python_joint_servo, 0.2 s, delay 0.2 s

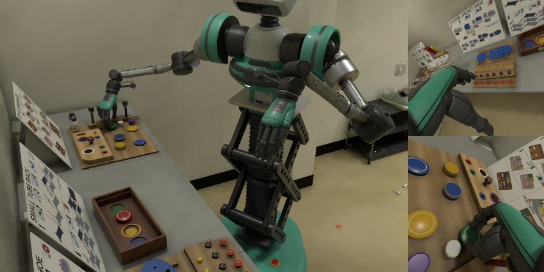R joints -26 49 49 57 91 -71 -81, 211 -699 43, 0 -1 -100, 97 25 0, 32, tips 15 22 124, 24 69 125, 6 70 125, -10 40 66, -22 39 60. L joints 37 49 -18 128 45 -100 39, 456 230 314, 0 0 -100, -100 0 0, 96, tips 15 12 123, 21 -106 124, 4 -106 125, -13 -107 122, -28 -104 102. Torso joints 309. Base. Camera 1343 621 844, -73 -50 -46, -57 82 -1
right.servo_j([-0.454, 0.855, 0.858, 0.996, 1.596, -1.233, -1.418])
right.gripper.move(0.032)
right.move_thumb(0.015, 0.022, 0.124)
right.move_index(0.024, 0.069, 0.125)
right.move_middle(0.006, 0.070, 0.125)
right.move_ring(-0.010, 0.040, 0.066)
right.move_little(-0.022, 0.039, 0.060)
left.servo_j([0.648, 0.854, -0.315, 2.234, 0.786, -1.746, 0.687])
left.gripper.move(0.096)
left.move_thumb(0.015, 0.012, 0.123)
left.move_index(0.021, -0.106, 0.124)
left.move_middle(0.004, -0.106, 0.125)
left.move_ring(-0.013, -0.107, 0.122)
left.move_little(-0.028, -0.104, 0.102)
torso.move(0.309)
base.move(0.000, 0.000, 0.000)

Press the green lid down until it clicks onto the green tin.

right.servo_j([-0.422, 0.858, 0.829, 0.949, 1.592, -1.224, -1.446])
right.gripper.move(0.031)
right.move_thumb(0.015, 0.025, 0.124)
right.move_index(0.023, 0.068, 0.125)
left.servo_j([0.658, 0.847, -0.325, 2.231, 0.781, -1.752, 0.689])
